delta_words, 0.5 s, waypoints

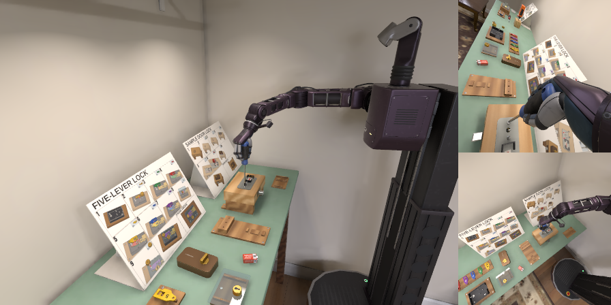R 56 413 994, 7 99 -8, -82 1 -57, 21, tips 12 20 104, 20 53 105, 5 53 105, -8 36 47, -18 35 43. Base. Camera 652, -1 37 93, 100 2 0

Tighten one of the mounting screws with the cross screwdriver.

R right 2 down 5 away 1 cw 58 tipright 1 close 14t500516496i498490497m500492497r500499500l501499501 B500499501
